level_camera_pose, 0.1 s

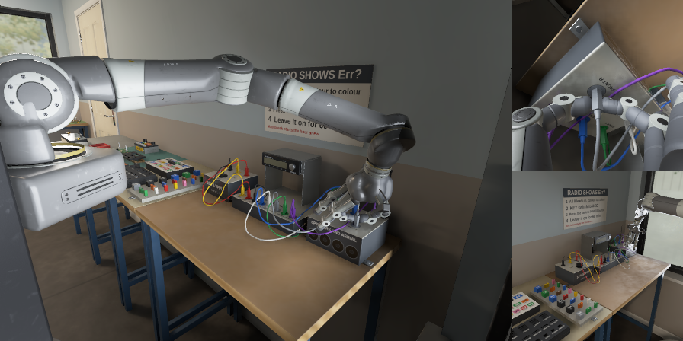R 286 366 715, -8 94 33, -100 -8 1, 7, tips 0 -17 156, 30 103 173, 0 13 159, -30 101 174. Base. Camera 1323, 0 29 96, 100 -1 0
R572592429492594533400492501007t500500500i500500500m500500500r500500500 B500500500

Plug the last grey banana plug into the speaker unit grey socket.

R571595429491594533400490501000t500518490i500496503m500469481r500496502
